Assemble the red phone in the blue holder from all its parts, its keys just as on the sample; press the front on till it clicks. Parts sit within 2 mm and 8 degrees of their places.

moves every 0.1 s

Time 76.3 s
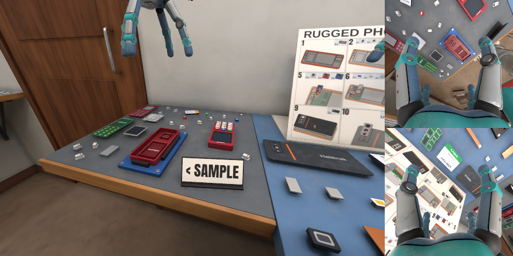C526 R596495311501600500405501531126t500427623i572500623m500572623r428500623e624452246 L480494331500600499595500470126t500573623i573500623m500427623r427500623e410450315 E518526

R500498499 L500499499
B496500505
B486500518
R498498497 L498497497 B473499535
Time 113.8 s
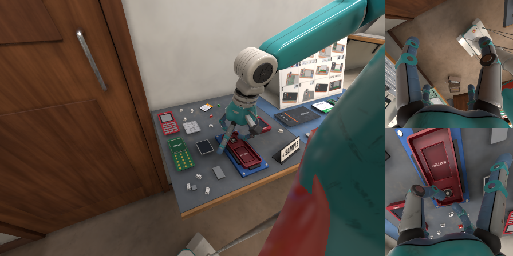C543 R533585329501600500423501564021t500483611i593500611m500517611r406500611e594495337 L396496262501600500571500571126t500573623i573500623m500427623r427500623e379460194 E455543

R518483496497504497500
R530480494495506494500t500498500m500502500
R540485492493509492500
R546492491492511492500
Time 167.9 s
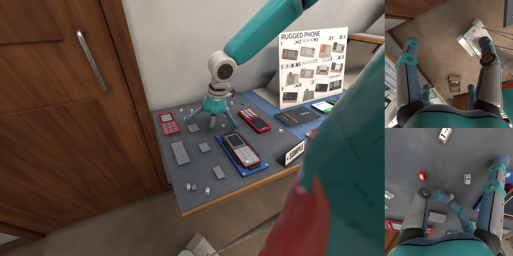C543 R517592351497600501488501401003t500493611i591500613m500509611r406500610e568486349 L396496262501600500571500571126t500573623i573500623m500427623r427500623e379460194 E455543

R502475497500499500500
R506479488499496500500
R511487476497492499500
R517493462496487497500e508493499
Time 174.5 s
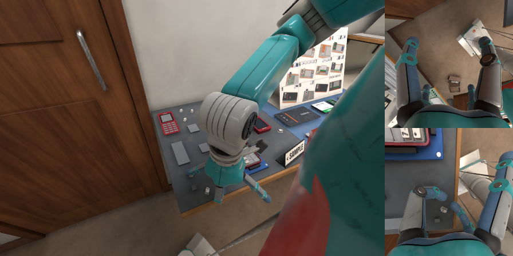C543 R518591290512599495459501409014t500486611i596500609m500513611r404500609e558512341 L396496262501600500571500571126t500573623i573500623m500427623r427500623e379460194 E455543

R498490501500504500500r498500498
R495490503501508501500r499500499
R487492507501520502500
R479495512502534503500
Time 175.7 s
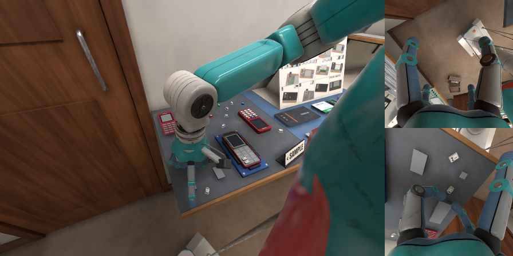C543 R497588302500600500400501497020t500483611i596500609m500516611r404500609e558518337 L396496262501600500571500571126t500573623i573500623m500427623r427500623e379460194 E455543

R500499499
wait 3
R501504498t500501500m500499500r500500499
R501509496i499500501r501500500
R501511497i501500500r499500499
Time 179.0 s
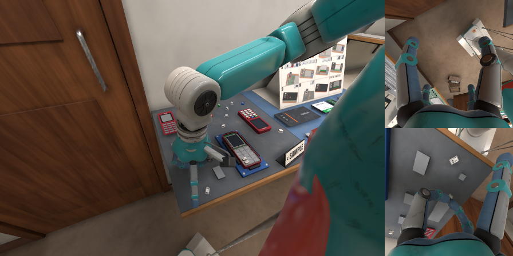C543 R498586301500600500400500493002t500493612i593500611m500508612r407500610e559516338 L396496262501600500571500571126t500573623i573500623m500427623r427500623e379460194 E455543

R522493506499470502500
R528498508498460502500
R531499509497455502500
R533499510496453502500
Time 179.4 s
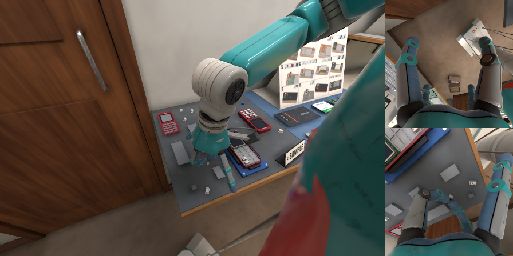C543 R510584305498600497421496438002t500493612i593500611m500508612r407500610e568505343 L396496262501600500571500571126t500573623i573500623m500427623r427500623e379460194 E455543

R533499510496452501500
R533499509496452501500
R532499510496452500500
R531499510497453499500e507474505
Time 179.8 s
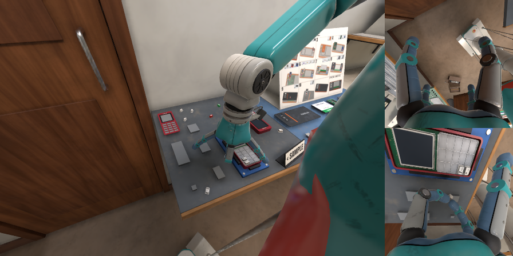C543 R523584309501600491473491404002t500493612i593500611m500508612r407500610e576493345 L396496262501600500571500571126t500573623i573500623m500427623r427500623e379460194 E455543

R527499508497459499500
R522499506498467499500
R515501504499478499500
R508502502499489499500
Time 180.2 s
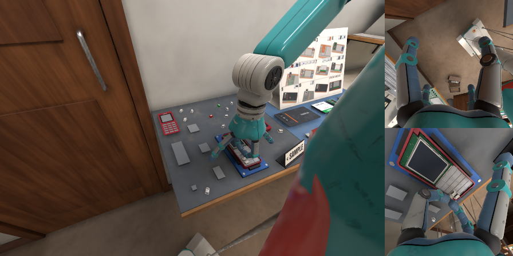C543 R534584312509599489531487406002t500493612i593500611m500508612r407500610e577486346 L396496262501600500571500571126t500573623i573500623m500427623r427500623e379460194 E455543

R503501501500496499500
hold
hold
R500502499
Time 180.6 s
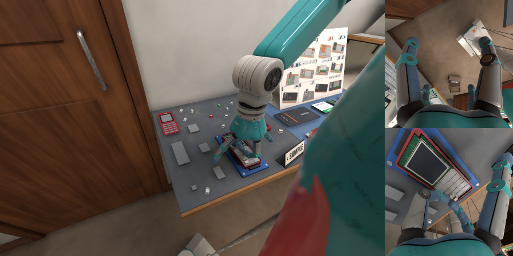C543 R535585312510599490535487407002t500493612i593500611m500508612r407500610e577486346 L396496262501600500571500571126t500573623i573500623m500427623r427500623e379460194 E455543

R500506499
R501507499
R502505499
R502503499
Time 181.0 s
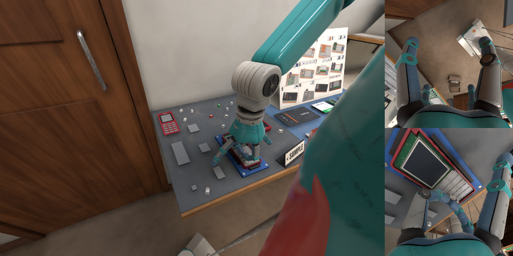C543 R535588312510599490535487407002t500493612i593500611m500508612r407500610e577488346 L396496262501600500571500571126t500573623i573500623m500427623r427500623e379460194 E455543

R500502499
R498500499
R497499499
R498499500
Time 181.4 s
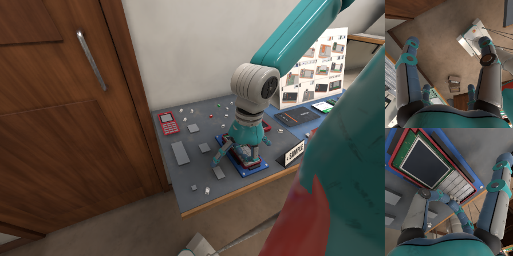C543 R534589312510599490535487407002t500493612i593500611m500508611r407500610e576489346 L396496262501600500571500571126t500573623i573500623m500427623r427500623e379460194 E455543

R498499502t500501499m500499500
hold
Rt500499500m500501500
Rt500497500m500502499
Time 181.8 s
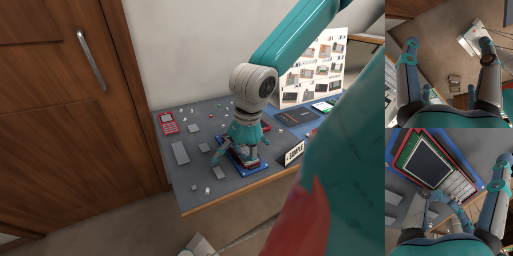C543 R534589313510599490535487407003t500493611i593500611m500509612r407500610e575489346 L396496262501600500571500571126t500573623i573500623m500427623r427500623e379460194 E455543

Rt500496500m500503499
Ri501500499r499500499
Ri502500498r498500499
hold
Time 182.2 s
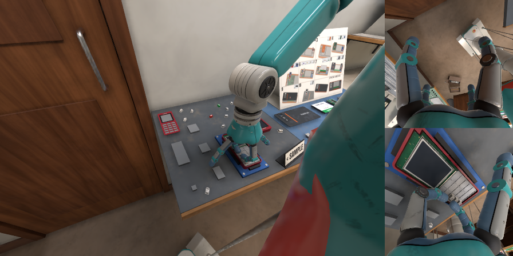C543 R534589313510599490535487407009t500489611i594500610m500511611r405500609e575489346 L396496262501600500571500571126t500573623i573500623m500427623r427500623e379460194 E455543

Ri502500498
Rr499500499
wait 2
R501495503500500501500
R501490510500499501500
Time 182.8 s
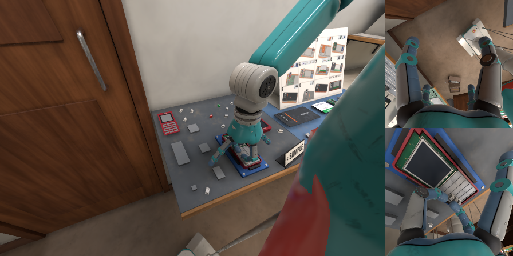C543 R534588313510599490535487407009t500489611i596500609m500512611r404500608e576488346 L396496262501600500571500571126t500573623i573500623m500427623r427500623e379460194 E455543

R500490525502499501500
R499493540503499502500t500496500m500504500
R498496553503498503500t500494500m500505500
R499498560503497504500t500495500
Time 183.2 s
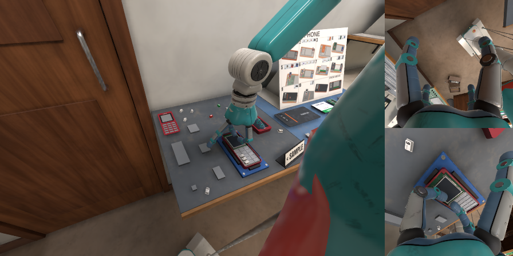C543 R534585326508599492537490407013t500487611i596500609m500513611r404500608e579481347 L396496262501600500571500571126t500573623i573500623m500427623r427500623e379460194 E455543

R499498564504497504500
R499498563504498504500
R499500556504498503500
R499502546503498503500
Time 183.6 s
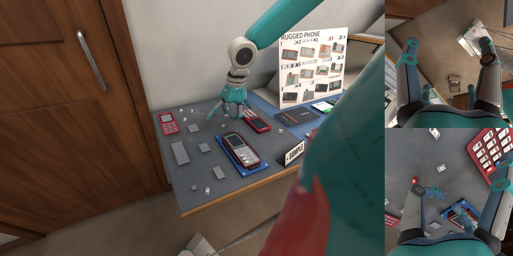C543 R533585357502600499541498409020t500483611i596500609m500516611r404500608e579478347 L396496262501600500571500571126t500573623i573500623m500427623r427500623e379460194 E455543

R499505529502498502500
R500507515
R501505505
hold
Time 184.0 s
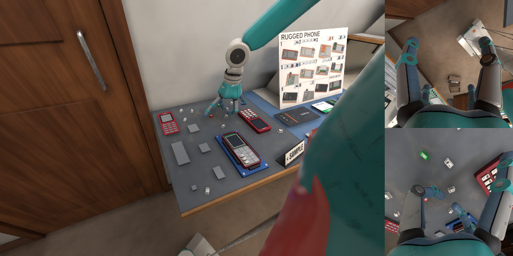C543 R533588366501600500542500409020t500483611i596500609m500516611r404500608e577481347 L396496262501600500571500571126t500573623i573500623m500427623r427500623e379460194 E455543

hold
hold
hold
R502503500t500504500m500496500
R504509501t500501499i499500501m500499499r501500501
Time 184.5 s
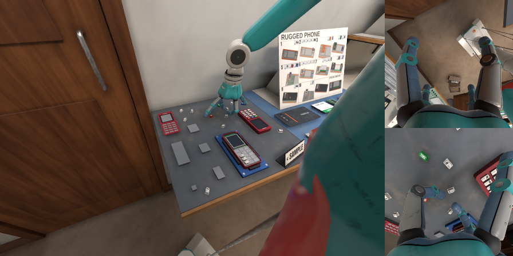C543 R533588366501600500542500409020t500483611i596500609m500516611r404500608e577481347 L396496262501600500571500571126t500573623i573500623m500427623r427500623e379460194 E455543

R504511501t500503500i501500500m500497500r500500501
R503509501t500501500i500500501m500499500
R502506500t500501500i499500501r502500502
R501503499i499500500m500499500r501500501
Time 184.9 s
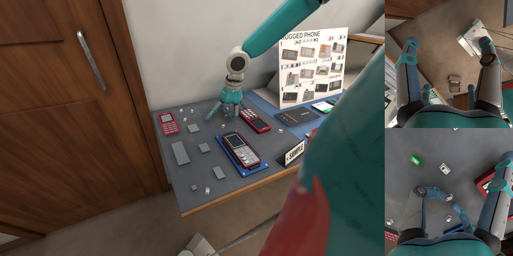C543 R534593366501600500542500409014t500486611i596500609m500514611r405500609e576484347 L396496262501600500571500571126t500573623i573500623m500427623r427500623e379460194 E455543

R500501499i499500501
Ri501500499
R500499500i500500501
Rt500503500i500500499m500497500r499500499
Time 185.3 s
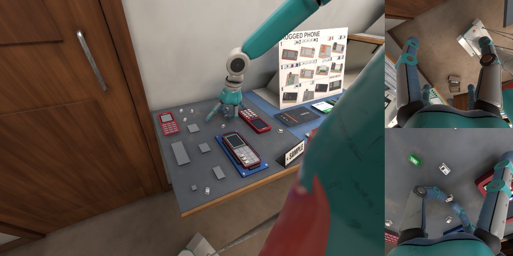C543 R534594366501600500542500409013t500486611i596500609m500513611r405500609e576485347 L396496262501600500571500571126t500573623i573500623m500427623r427500623e379460194 E455543

Rt500505500i501500499m500495500
hold
Rt500505500m500495500
Rt500505500m500495500
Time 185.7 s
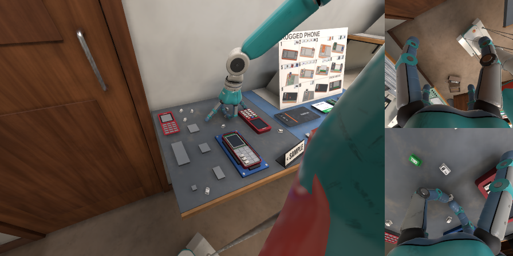C543 R534594366501600500542500409004t500491611i597500608m500509611r405500610e576485347 L396496262501600500571500571126t500573623i573500623m500427623r427500623e379460194 E455543

Rm500495500
Rt500500499i499500501m500499499
Ri498500502r500500499
Rm500499498
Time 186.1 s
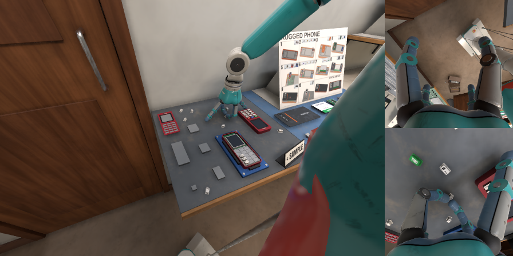C543 R534594366501600500542500409002t500492611i596500609m500508612r405500610e576485347 L396496262501600500571500571126t500573623i573500623m500427623r427500623e379460194 E455543

Rt500501499
Rr499500499
hold
hold
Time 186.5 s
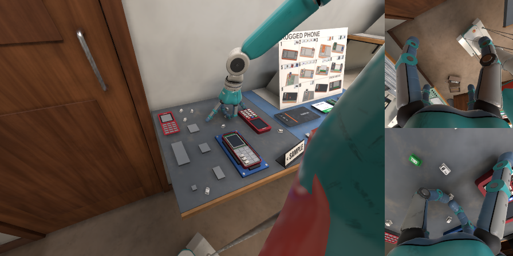C543 R534594366501600500542500409003t500492611i595500610m500508611r408500613e576485347 L396496262501600500571500571126t500573623i573500623m500427623r427500623e379460194 E455543

R500496499
R500493499
R501484500
R501475500
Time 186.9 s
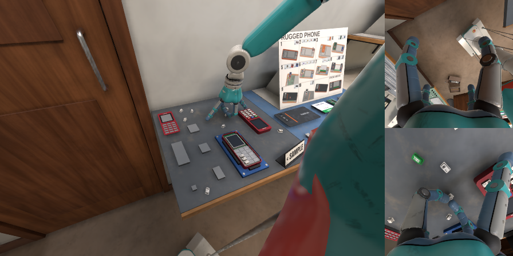C543 R534591366501600500542500409003t500492611i595500610m500508611r408500613e577483347 L396496262501600500571500571126t500573623i573500623m500427623r427500623e379460194 E455543

R501469499e507478500
R501468497
R500474491
R500482481499500499500
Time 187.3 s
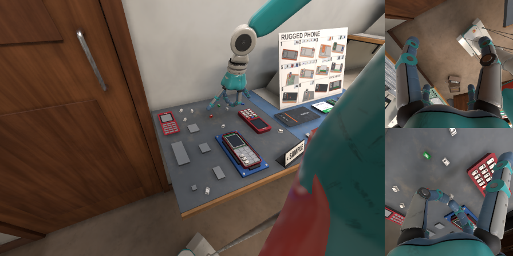C543 R534578364501600500542500409003t500492611i595500610m500508611r408500613e581473346 L396496262501600500571500571126t500573623i573500623m500427623r427500623e379460194 E455543

R500490467498501498500
R500496454497502497500
R500498446497502497500
R500499442496503497500
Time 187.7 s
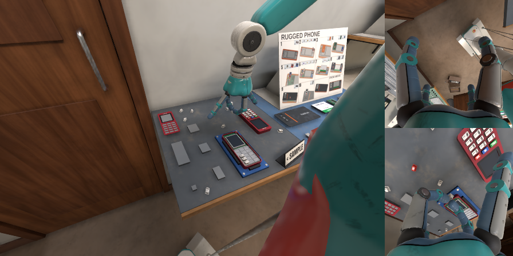C543 R534576346504600497540496409003t500492611i595500610m500508611r408500613e583472346 L396496262501600500571500571126t500573623i573500623m500427623r427500623e379460194 E455543

R500501441496503496500
R500505443496502496500
R499513450497502497500
R500519461497502498500
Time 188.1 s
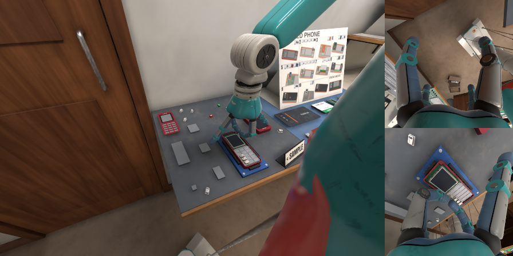C543 R533579322509599492536489407002t500492611i595500610m500508611r408500613e579479347 L396496262501600500571500571126t500573623i573500623m500427623r427500623e379460194 E455543

R500517476
R500511488
R500504495
hold
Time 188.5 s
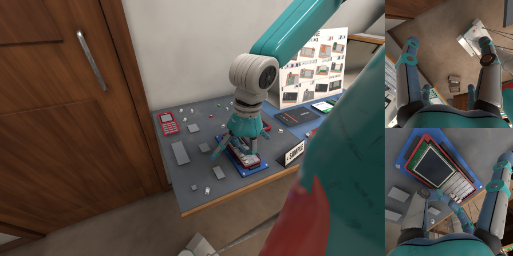C543 R533585315510599490535487407002t500492611i595500610m500508611r408500613e576486347 L396496262501600500571500571126t500573623i573500623m500427623r427500623e379460194 E455543

hold
R501502500
R501506500
R501507499
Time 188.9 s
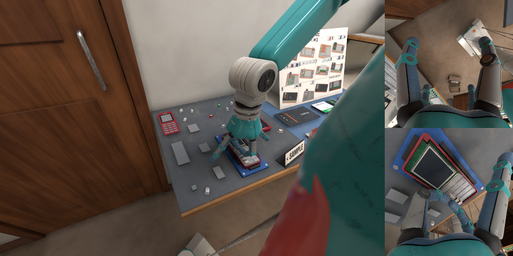C543 R533587315510599490535487407002t500492611i595500610m500508611r408500613e576487347 L396496262501600500571500571126t500573623i573500623m500427623r427500623e379460194 E455543

R502505499
R502503499
hold
R499500499
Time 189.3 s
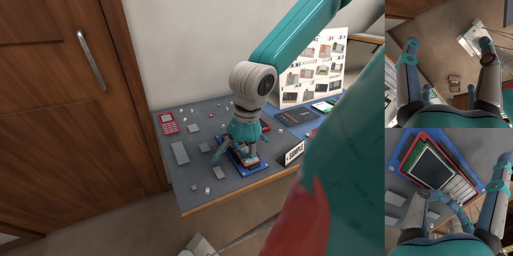C543 R534588314510599490535487407002t500492611i595500610m500508611r408500613e576488346 L396496262501600500571500571126t500573623i573500623m500427623r427500623e379460194 E455543

R497500500
R497499501
R498499501r498500498
R499499501t500501500r499500499
